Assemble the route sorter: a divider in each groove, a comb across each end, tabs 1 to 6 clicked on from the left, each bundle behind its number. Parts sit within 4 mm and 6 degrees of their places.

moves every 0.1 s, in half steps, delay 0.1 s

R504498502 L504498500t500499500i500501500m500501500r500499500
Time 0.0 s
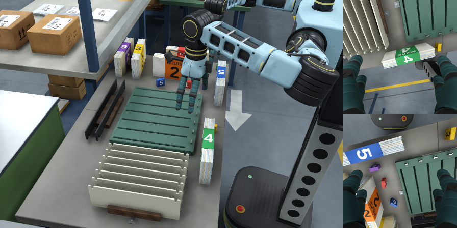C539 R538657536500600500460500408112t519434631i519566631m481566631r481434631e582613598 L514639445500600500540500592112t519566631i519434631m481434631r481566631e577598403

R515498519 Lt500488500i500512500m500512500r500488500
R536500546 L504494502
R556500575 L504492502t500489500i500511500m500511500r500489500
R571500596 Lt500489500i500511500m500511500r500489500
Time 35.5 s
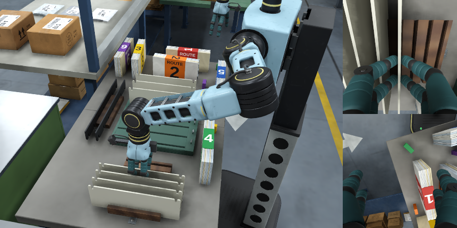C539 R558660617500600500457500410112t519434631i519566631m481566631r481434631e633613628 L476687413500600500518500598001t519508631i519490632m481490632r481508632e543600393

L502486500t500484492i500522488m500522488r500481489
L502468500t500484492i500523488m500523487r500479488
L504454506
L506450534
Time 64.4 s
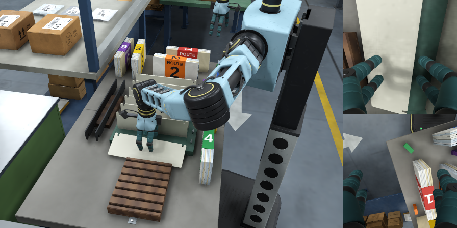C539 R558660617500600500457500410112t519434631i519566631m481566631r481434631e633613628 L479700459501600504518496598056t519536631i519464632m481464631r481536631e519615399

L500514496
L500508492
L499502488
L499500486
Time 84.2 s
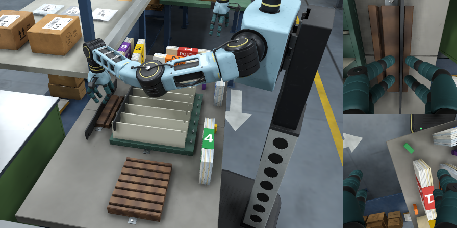C539 R558660617500600500457500410112t519434631i519566631m481566631r481434631e633613627 L429693515501600500402501518015t519516631i519485631m481484631r481516631e485636462

L498530500
L498544500500500502500
L500550498
L502538498
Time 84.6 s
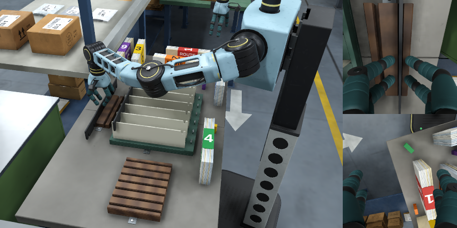C539 R558660617500600500457500410112t519434631i519566631m481566631r481434631e633613627 L429699515500600500402500518015t519516631i519485631m481484631r481516631e486638464

hold
hold
Lt500496500i500505500m500505500r500495500
hold
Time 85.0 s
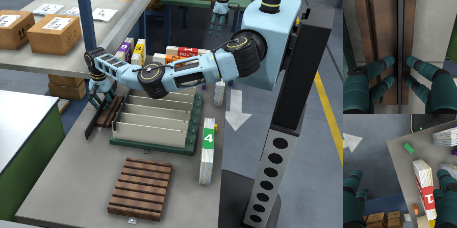C539 R558660617500600500457500410112t519434631i519566631m481566631r481434631e633613627 L429702515500600500402500518015t519516631i519485631m481484631r481516631e486639464

Lt500496500i500505500r500495500
Lt500496500i500505500m500505500r500495500
Lt500496500i500505500m500505500r500495500
Lt500496500i500505500r500495500
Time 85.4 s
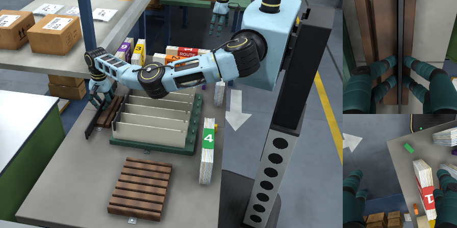C539 R558660617500600500457500410112t519434631i519566631m481566631r481434631e633613627 L429702515500600500402500518004t519511631i519490631m481490631r481510631e486639464

Lt500498500i500500499m500501500r500500499
Lt500496498i500509496m500508496r500491496
Lt500490495i500517491m500517491r500483491
Lt500486493i500523487m500522487r500477487
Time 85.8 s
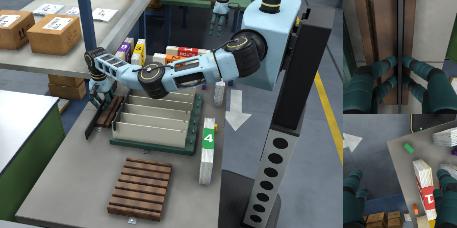C539 R558660617500600500457500410112t519434631i519566631m481566631r481434631e633613627 L429702515500600500402500518001t519509631i519491631m481491631r481509631e486639464

Lt500487493i500522488m500521488
Lr500478488
hold
L500492498t500488494
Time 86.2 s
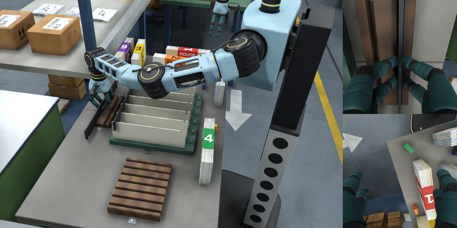C539 R558660617500600500457500410112t519434631i519566631m481566631r481434631e633613627 L429703515500600500402500518000t519508630i519493631m481492630r481508631e486639464

L500480498
L502448498
L502416498
L502388496
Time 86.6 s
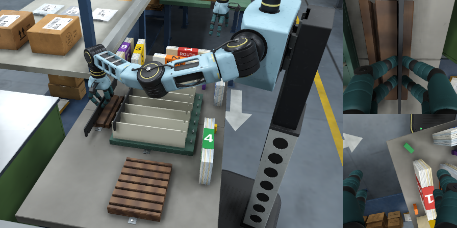C539 R558660617500600500457500410112t519434631i519566631m481566631r481434631e633613627 L429695515500600500402500518000t519508630i519493631m481492630r481508631e485637463

L502372496
L502370496
L502382498
L502420498
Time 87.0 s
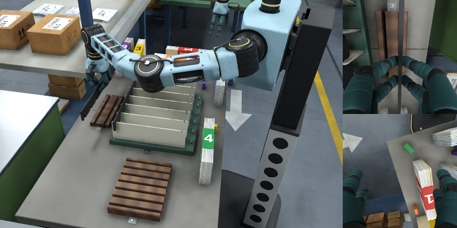C539 R558660617500600500457500410112t519434631i519566631m481566631r481434631e633613627 L429674515499600500402499518000t519508630i519493631m481492630r481508631e483629461

hold
L502486498
hold
hold
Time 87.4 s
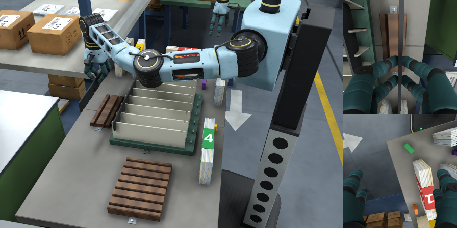C539 R558660617500600500457500410112t519434631i519566631m481566631r481434631e633613627 L429670515500600500402500518000t519508630i519493631m481492630r481508631e483627461

hold
B500499503
B498495513
B496490528
B495485542
